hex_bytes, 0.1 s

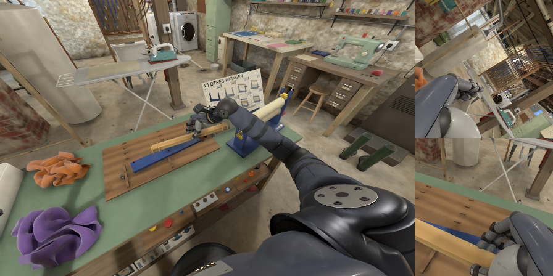R -73 436 444, -39 89 -23, -51 0 86, 21, tips 16 29 124, 20 66 125, 4 65 125, -13 64 122, -28 63 109. L -465 292 99, 36 -17 92, 93 3 -36, 96, tips 15 12 123, 21 -106 124, 4 -106 125, -13 -107 122, -28 -104 102. Base. Head -26 46. Camera 582, 0 72 70, 100 0 0

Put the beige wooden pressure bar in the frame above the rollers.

75E816705800800800EDD800800800800800800800800800800800800800800800800800800800800800000800800800800800800800800800800800800800800800800800800800800
